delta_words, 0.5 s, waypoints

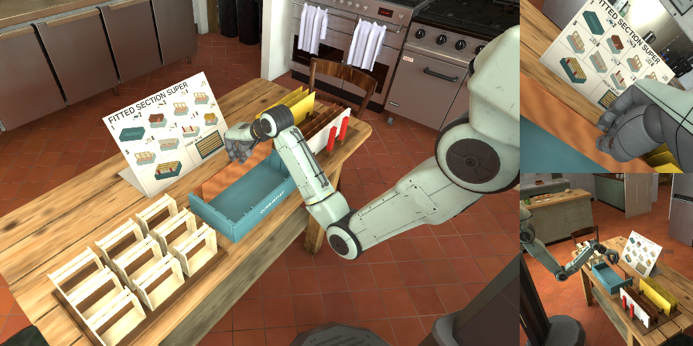R -50 716 816, -1 99 13, -74 -9 67, 0, tips 19 47 148, 31 64 150, 8 65 150, -14 50 69. Base. Camera 871, 2 69 72, 100 -2 0

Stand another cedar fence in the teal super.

R down 43 near 1 tipaway 0t500507498i499497499m500498499r500500500 B500500500
